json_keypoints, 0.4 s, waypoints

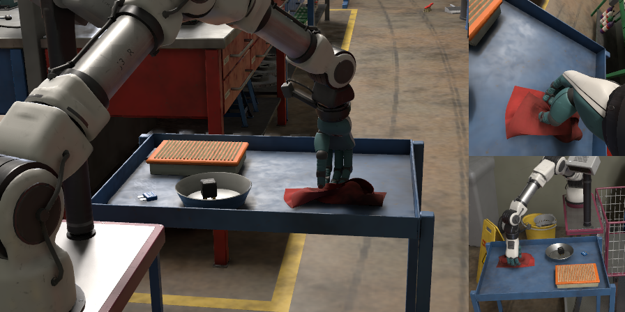R 625 507 27, -11 -41 -90, 22 88 -43, 26, tips 15 26 124, 21 67 125, 4 67 125, -13 68 122. Camera 727 -925 576, -18 93 -32, 98 18 -3
{"arm": {"points": [637.2, 556.2, 135.6, 619.6, 486.7, 36.7, 629.7, 526.8, 17.3], "thumb": [15.0, 26.5, 124.0], "index": [21.1, 67.1, 125.3], "middle": [4.1, 67.2, 125.1], "ring": [-12.7, 68.1, 121.6]}}

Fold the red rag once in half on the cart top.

{"arm": {"points": [629.3, 536.7, 141.2, 617.6, 491.6, 29.4, 625.1, 522.6, 20.9], "thumb": [16.1, 36.2, 121.8], "index": [21.0, 60.8, 124.0], "middle": [4.1, 63.4, 125.1], "ring": [-12.7, 60.6, 121.7]}}
